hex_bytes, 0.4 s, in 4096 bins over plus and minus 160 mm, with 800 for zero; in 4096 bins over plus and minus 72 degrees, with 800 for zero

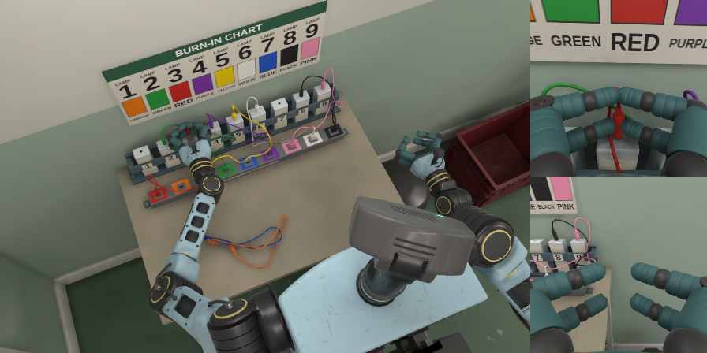R 375 1147 638, -37 8 92, 93 0 37, 21, tips 19 -19 109, 19 19 109, -19 19 109, -19 -19 109. L -238 1159 686, -37 4 93, 93 -1 37, 0, tips 19 6 108, 19 -7 108, -19 -11 109, -19 10 108. Base. Camera 2125, -1 91 41, 100 1 0

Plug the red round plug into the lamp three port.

8018027FA800800800CF78008008008008008008008008008008008007DC804803800800800FFF800800800800800800800800800800800800800800800
